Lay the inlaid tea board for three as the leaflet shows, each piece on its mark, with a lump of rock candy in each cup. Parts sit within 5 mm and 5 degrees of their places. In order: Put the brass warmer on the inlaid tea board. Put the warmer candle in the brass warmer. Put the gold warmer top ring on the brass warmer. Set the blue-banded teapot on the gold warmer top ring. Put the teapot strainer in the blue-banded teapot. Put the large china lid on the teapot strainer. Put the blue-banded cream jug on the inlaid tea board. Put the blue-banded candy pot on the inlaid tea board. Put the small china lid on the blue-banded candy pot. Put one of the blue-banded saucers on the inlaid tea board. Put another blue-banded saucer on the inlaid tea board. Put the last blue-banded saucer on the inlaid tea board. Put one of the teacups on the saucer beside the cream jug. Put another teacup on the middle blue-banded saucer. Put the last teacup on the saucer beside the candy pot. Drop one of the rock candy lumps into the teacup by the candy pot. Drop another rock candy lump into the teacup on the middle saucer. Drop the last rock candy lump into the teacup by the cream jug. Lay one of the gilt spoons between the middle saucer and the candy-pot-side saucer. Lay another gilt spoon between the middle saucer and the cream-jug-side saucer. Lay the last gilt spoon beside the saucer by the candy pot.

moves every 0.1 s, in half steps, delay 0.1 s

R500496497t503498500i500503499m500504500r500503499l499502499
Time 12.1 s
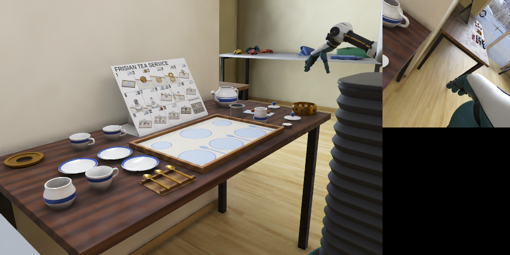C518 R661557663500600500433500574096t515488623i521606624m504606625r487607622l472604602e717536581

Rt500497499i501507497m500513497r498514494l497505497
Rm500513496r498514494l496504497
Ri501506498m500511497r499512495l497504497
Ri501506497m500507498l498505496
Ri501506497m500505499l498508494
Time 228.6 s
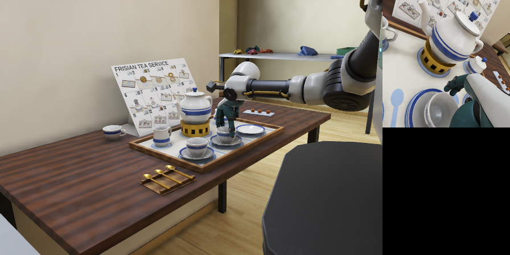C518 R530586510500600500470500595084t515497624i524596625m506596626r490540565l478539559e588533423

R472450480500496500500
R444464459500492500500
R419480444500490500500
R409490440500490500500
R404498437500490500500
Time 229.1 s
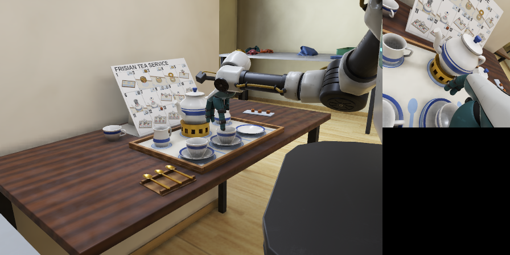C518 R519578503500600500466500594086t515496624i524597625m506597626r490540566l478539559e587534423

R404498437500490500500
R404496437500488500500
R405496436500488500500
R405496436500490500500
R405496436500490500500
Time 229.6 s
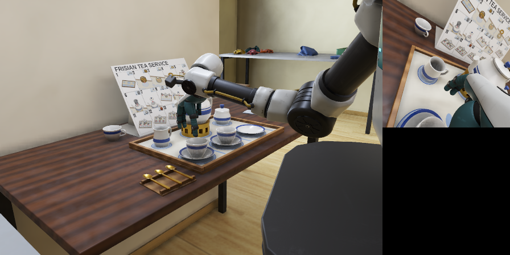C518 R495578488500600500457500590086t515496624i524597625m506597626r490540566l478539559e568545415

R407496437500490500500
R407496437500490500500
R412496440500490500500
R418496446501490501500
R429496452501492501500
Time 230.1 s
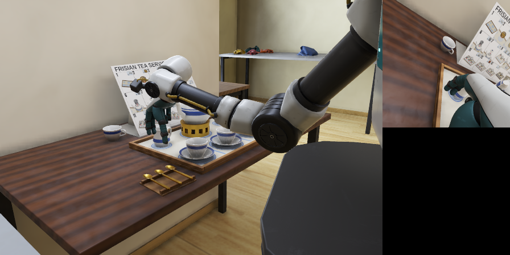C518 R473578474500600500450500586086t515496624i524597625m506597626r490540566l478539559e547549403

R443496460500494500500
R465496475
R486496488
hold
hold
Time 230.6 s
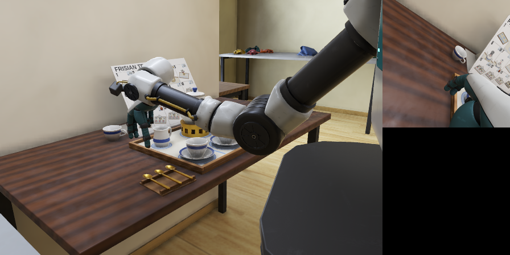C518 R463578467500600500447500585086t515496624i524597625m506597626r490540566l478539559e537547397

hold
B502498501
B508493505
B517484510
B526476514
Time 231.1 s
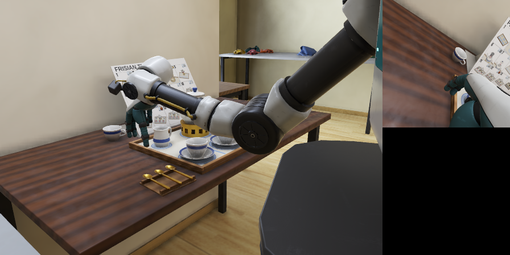C518 R461577468500600500446500584086t515496624i524597625m506597626r490540566l478539559e536547399

B535468519
B542463523
B546459525
B549457527
B548457527
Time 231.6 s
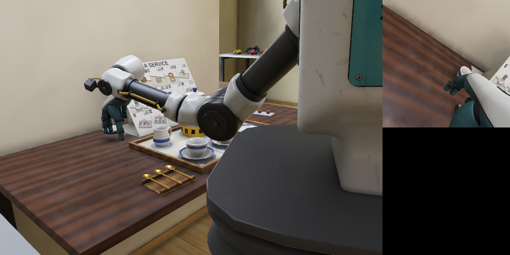C518 R437578485500600500440500580086t515496624i524597625m506597626r490540566l478539559e519547419

B547458526
B543461524
B538466521
B531472517
B522480512
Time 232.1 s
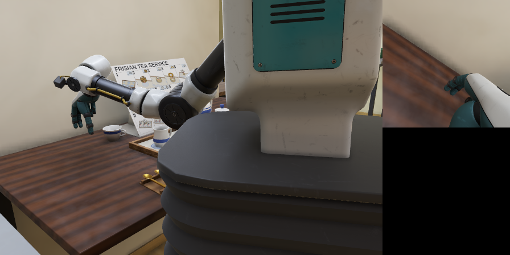C518 R409578500500600500433500575086t515496624i524597625m506597626r490540566l478539559e496548441

B513488507
hold
hold
hold
hold
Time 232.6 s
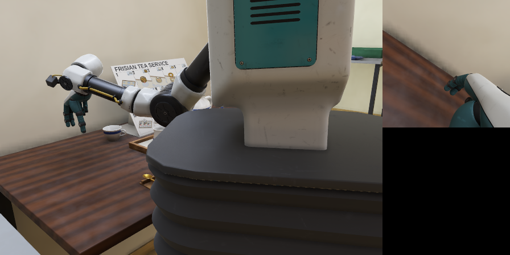C518 R404577502500600500432500573086t515496624i524597625m506597626r490540566l478539559e490548447

hold
hold
hold
hold
hold
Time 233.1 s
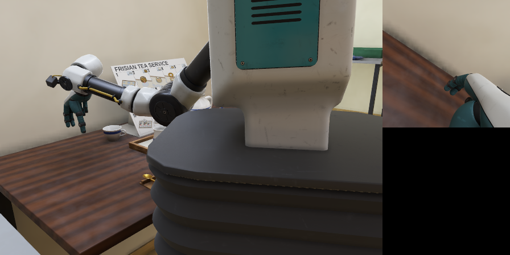C518 R404578503500600500432500573086t515496624i524597625m506597626r490540566l478539559e489547447

hold
hold
R517494520500514500500
R532490542500528500500
R544488560500538500500
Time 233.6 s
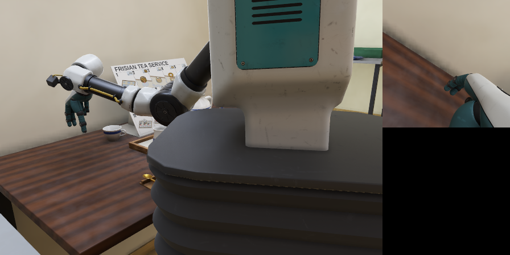C518 R405577505500600500436500577086t515496624i524597625m506597626r490540566l478539559e490547448

R547488563500540500500
R547488566500542500500
R547488563501544499500
R547488563501544499500
R547488563503542500500
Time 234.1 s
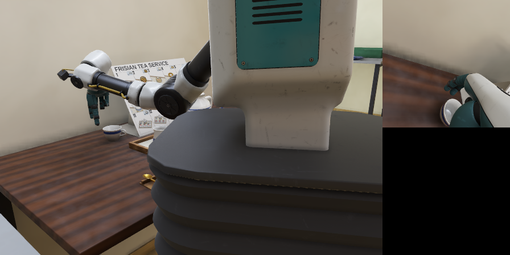C518 R416576521500600500466501594086t515496624i524597625m506597626r490540566l478539559e491544455

R547488563501540501500
R543490556500536500500
R529492536500524500500
hold
R501496499501502499500
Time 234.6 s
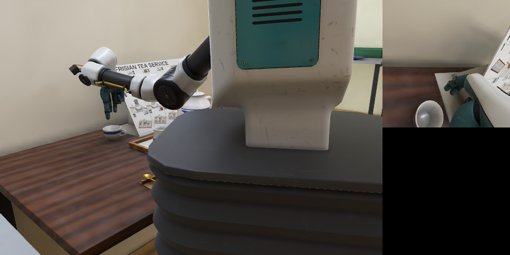C518 R425574534500600500493500600086t515496624i524597625m506597626r490540566l478539559e491539460

hold
hold
hold
R503518497
R503542497
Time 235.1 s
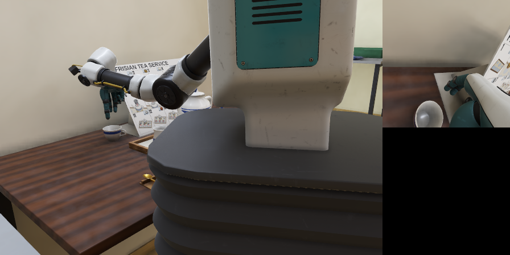C518 R425574534500600500494500600086t515496624i524597625m506597626r490540566l478539559e490539460

R503562494
R502558496
R502550496
R503536497
R501518499
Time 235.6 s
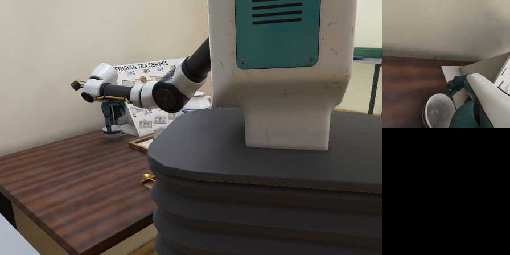C518 R425588533501600500494500600086t515496624i524597625m506597626r490540566l478539559e490541458

R501506499
hold
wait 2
Rt500505500i500494500m500495500
hold
Rt500504500i500494500
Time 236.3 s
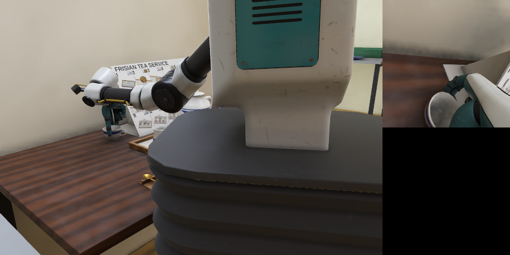C518 R425590533500600500494500600081t515499625i524594625m506595626r490540566l478539559e490541458

Rt500504500i500494500m500495500
Rt500504500i500494500m500495500
Rt500504500i500494500m500495500
Rt500504500i500494500m500495500
Rt500504500i500494500m500495500
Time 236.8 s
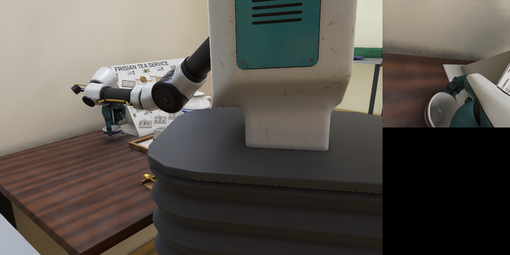C518 R425590533500600500494500600067t515505625i524585625m506588626r490540566l478539559e490541458

Rt500504500i500499500m500495500
Rt500499500m500495500
Rt500501500i500498500m500499500
Rt500507500i499495500m500498499r500500499l501500499
Rt500514500i499494500m500496499r500500497l501500497
Rt501515500i499494500m500494499
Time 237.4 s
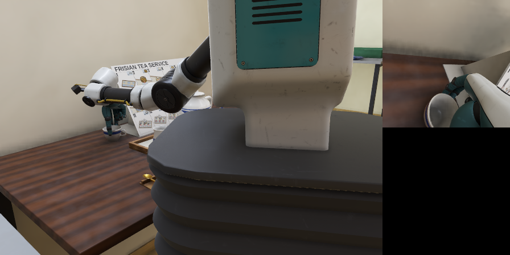C518 R425590533500600500494500600063t515505624i524582625m506583626r490540566l478539559e490541458

Ri500493500m500493499r500500497
R503492497i500492499r500500497l501501498
R503476497l501501498
R503456497500498500500r500500497l500500498
R500428497500488500500t500514499i499493500r500500497l500500498
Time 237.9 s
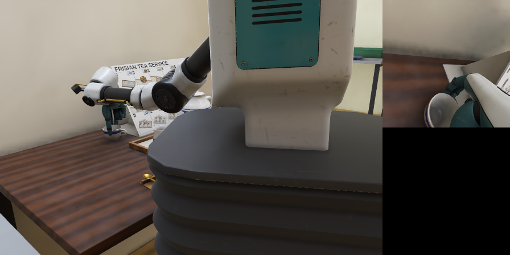C518 R425589533500600500494500600061t515507625i524582625m506583625r490540561l479540555e490541458

R502408496500476500500
R505390487500464500500r500501498l500501498
R508384476500460500500
R508388454500458500500
R510398432500458500500r500501499l500501499
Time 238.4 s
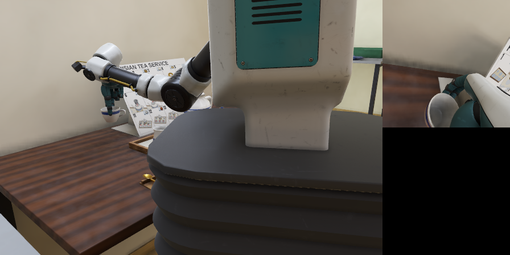C518 R425568532500600500473500596060t515507624i524582625m506583625r490540558l479541552e497541463

R515422408497458500500
R519444396499458499500
R521468383499458499500r499501499
R521482380499458499500
R520492379497458500500
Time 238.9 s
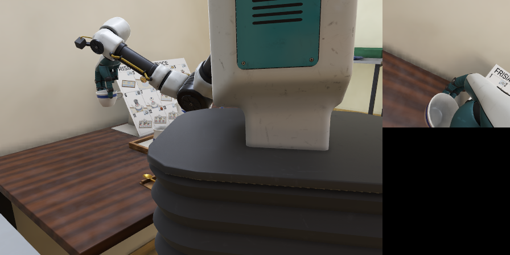C518 R429551511500600501442499581060t515507624i524582626m506583625r490541557l478542551e507545465

R518496377497458500500
R520500382497460500500
R518498386497462500500
R515498403497466500500
R512498420497472500500
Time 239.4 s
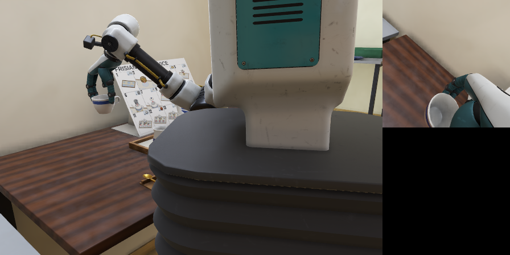C518 R434551483500600501418500558060t515507624i524582626m506583625r490542556l478542551e514554458

R508498451499484499500
hold
hold
hold
hold
